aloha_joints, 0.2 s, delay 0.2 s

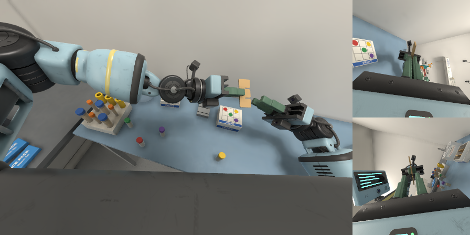R joints 22 44 4 112 -30 58 -21, 433 -254 218, 28 90 34, 50 16 -85, 22. L joints 124 16 -109 107 -45 -11 19, 447 -181 240, 13 -98 -17, -47 -21 86, 2. Torso joints 404. Base. Head 1 57. Camera 184 1 496, 55 1 -84, 3 -100 0
[2.165, 0.275, -1.896, 1.872, -0.788, -0.195, 0.339, 0.02, 0.386, 0.764, 0.074, 1.949, -0.518, 1.010, -0.366, 0.20, 0.404, 0.000, 0.000, 0.000, 0.026, 0.991]

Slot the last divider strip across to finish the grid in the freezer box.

[2.230, 0.402, -1.926, 1.736, -0.785, 0.188, 0.391, 0.00, 0.748, 0.832, -0.189, 1.749, -0.799, 1.186, -0.437, 0.20, 0.405, 0.000, 0.000, 0.000, 0.026, 0.991]
